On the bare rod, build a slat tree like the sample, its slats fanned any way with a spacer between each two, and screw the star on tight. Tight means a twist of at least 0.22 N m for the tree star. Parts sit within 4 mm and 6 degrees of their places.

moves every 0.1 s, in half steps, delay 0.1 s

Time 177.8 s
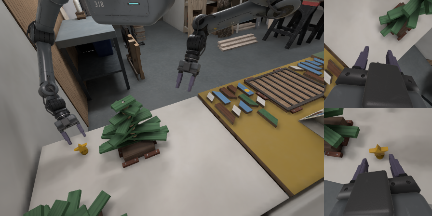C545 R379662353550568446426500432062e340559443 L518618392472582451413500549052e601533404

R496484507511468513500
R497484505511468513500
R498486506510470515500
R497486503510470515478
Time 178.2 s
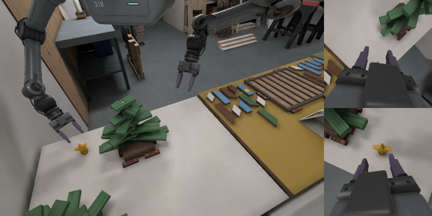C545 R379658355553577464445500417062e335555435 L518618392472582451413500549052e601533404

R499486504510468517500
R500486500508468517500
R501486498508468517500
R503488497506470518500
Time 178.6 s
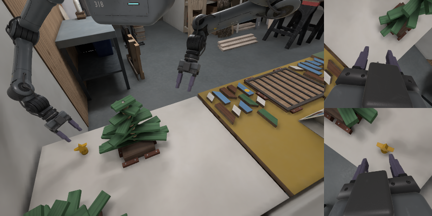C545 R378655355549585482466500406048e334553427 L518618392472582451413500549052e601533404

R504488493504470518500
R506490491504468518500
R507492489504468518500
R507494489503468519500
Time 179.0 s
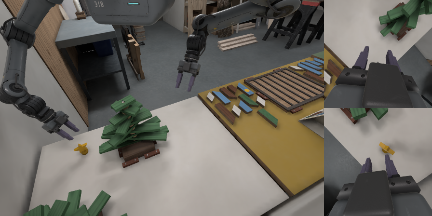C545 R379653354539592495489499401040e335554418 L518618392472582451413500549052e601533404

R507496489501470519500
R507498488499470518500
R508498486497470518500
R510500486497468518500
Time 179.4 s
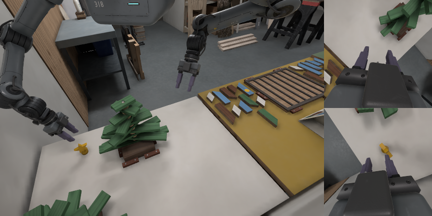C545 R381652351526596503513500401040e337555410 L518618392472582451413500549052e601533404

R509500488497468518500
R508502486495470517500
R510502484493470517500e510498470
R510502486493470517500
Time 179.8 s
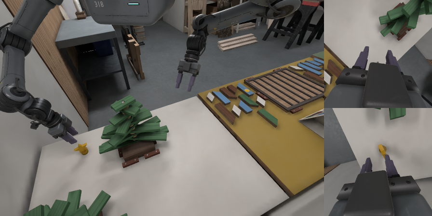C545 R383652348512599504536500407040e340556403 L518618392472582451413500549052e601533404

R508502486492476514500
R507504488493480511500
R506502491496486507500
R504500493498492506500
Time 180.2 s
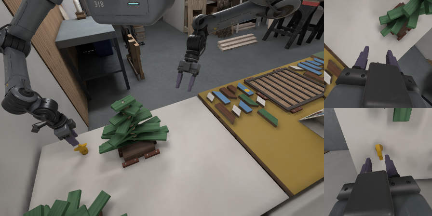C545 R385653345502600501553500415040e342556399 L518618392472582451413500549052e601533404

R503500497499496502500
hold
hold
hold
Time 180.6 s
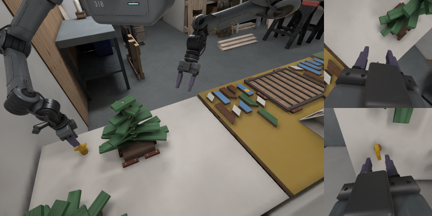C545 R385653345500600500555500416040e342556399 L518618392472582451413500549052e601533404

hold
R500514500500498500500
R498532501
R499548502500496500500
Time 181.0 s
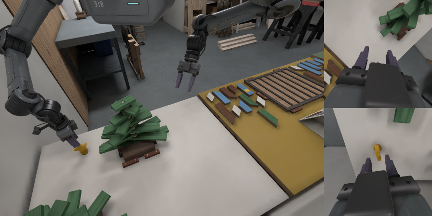C545 R385656345500600500556500417040e343557399 L518618392472582451413500549052e601533404

R499558502498494499500
R500554500
R500542500499498502500
R500528500
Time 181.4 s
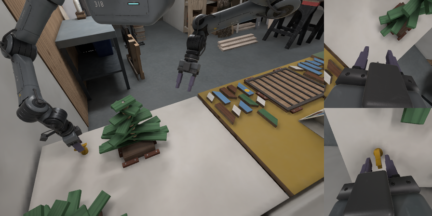C545 R385668345500600500558500419040e347561398 L518618392472582451413500549052e601533404

R500514500500500500460
R498506499
R498504499
hold
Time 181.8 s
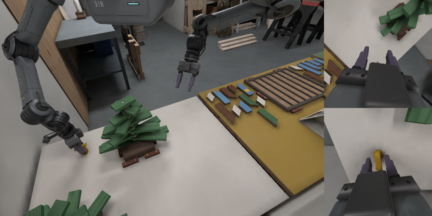C545 R385670345500600500558500419038e348562398 L518618392472582451413500549052e601533404

hold
hold
hold
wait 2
R500496500 L500496500
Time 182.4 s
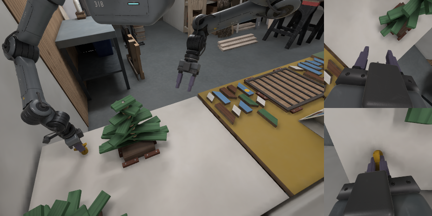C545 R385670345500600500558500419013e348562398 L518618392472582451413500549052e601533404

R500484500e498484499 L500484500e499488502
R500468500e498468499 L500468500e499472502
R500456500e498458501 L500456500e499462502
R500452500e497458503 L500454500e499460502
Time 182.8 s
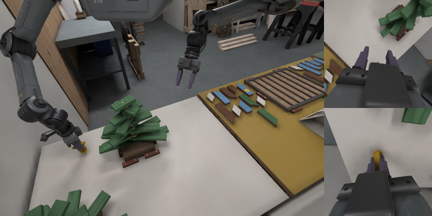C545 R385663345500600500558500419013e347556398 L518611392472582451413500549052e601528404

R500458500e499460502 L500460500e499462502
R500464500e502462501 L500464500e499464502
R502464501e500462500 L500462500e499464502
R502464501e500462500 L500462500e499464502
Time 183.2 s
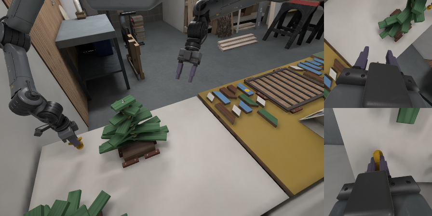C545 R385654345500600500558500419013e347548398 L518602392472582451413500549052e601519404

R500464500e500462500 L500464500e498466501
R501468498e502464501 L500468500e498466501
R501476498e506468500 L500478500e498470501
Re504482501 Le498486501
